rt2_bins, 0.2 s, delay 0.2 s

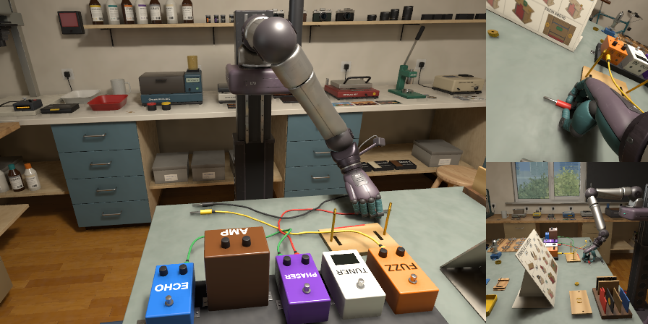R 429 274 -3, 0 31 -95, 100 -1 0, 4, tips 17 33 107, 19 59 108, 6 43 74, -10 40 66, -21 39 59. Base. Camera 1133 -158 499, -91 8 -41, 10 100 -1

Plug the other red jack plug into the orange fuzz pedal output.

0 129 123 142 131 124 110 255 130 141 119 130 117 119 128 128 127 128 128 127 128 128 126 128 128 128
